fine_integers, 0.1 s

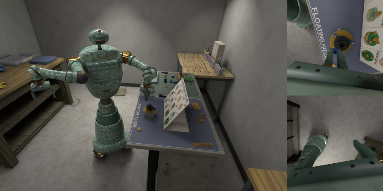R 321 -477 224, 0 0 -100, 0 -100 0, 110. L 536 252 163, -2 0 -100, 77 63 -1, 13. Base. Camera 1501 -202 849, -78 34 -52, 40 92 1
32054,-47679,22394,31401,0,-11,11000,53617,25197,16260,-13394,-28238,73,1281,0,0,0

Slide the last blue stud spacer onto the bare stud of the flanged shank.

32047,-47693,22381,31412,-3,-13,11000,56796,23382,15406,-15149,-27467,96,0,14,10,1
